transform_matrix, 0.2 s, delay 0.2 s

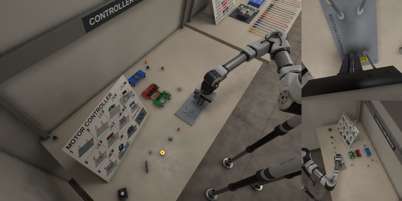R 569 -5 26, 0 0 -100, 100 -1 0, 11. Base. Camera 460 652 900, 33 -45 -83, -78 -62 2
matrix: 0.006 1.000 0.005 0.569 1.000 -0.006 0.005 -0.005 0.005 0.005 -1.000 0.026; gripper: 0.011
base: 0.000 0.000 0.000

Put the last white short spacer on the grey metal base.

matrix: 0.007 1.000 0.006 0.569 1.000 -0.007 0.004 -0.005 0.004 0.006 -1.000 0.020; gripper: 0.026
